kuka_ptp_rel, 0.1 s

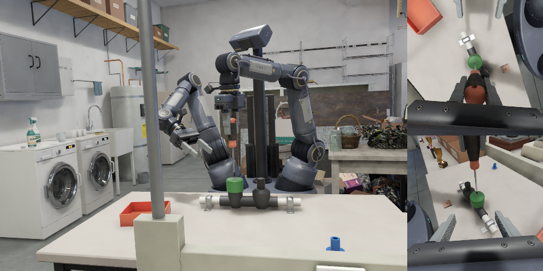R joints -6 -11 -27 123 40 62 73, 353 -196 187, 37 76 -53, 90 -44 0, 77. L joints -49 39 -4 57 -12 98 104, 422 -74 269, 0 0 -100, -86 51 0, 32. Torso joints 413. Base. Camera 1521 81 373, -97 -22 -10, -22 97 -5

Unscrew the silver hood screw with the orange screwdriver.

L: PTP_REL {A1 0.97, A2 -0.03, A3 2.05, A4 0.10, A5 -1.20, A6 0.29, A7 -9.88}
L: GRIP(23.8)
